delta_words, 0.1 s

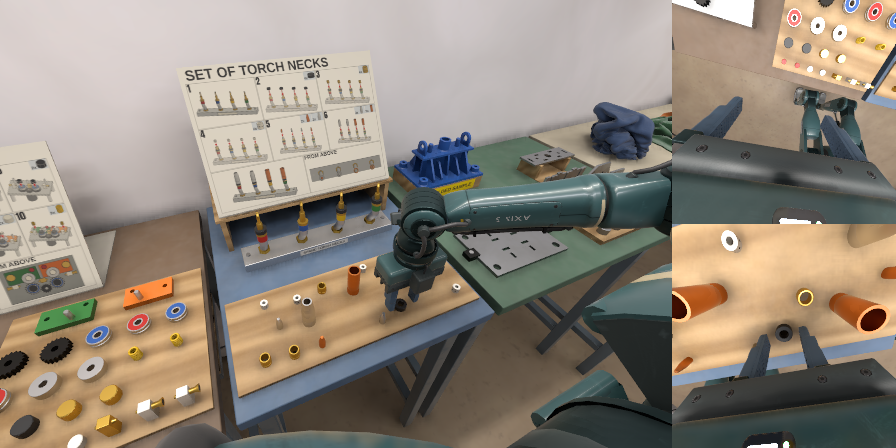R 126 478 334, 0 100 0, 92 0 38, 41. L -448 246 28, 0 100 0, 91 0 41, 110. Base. Head -24 41. Camera 1313, 0 65 76, 100 0 0

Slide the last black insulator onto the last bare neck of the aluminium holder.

R down 10 tipaway 0 L right 0 B500500500
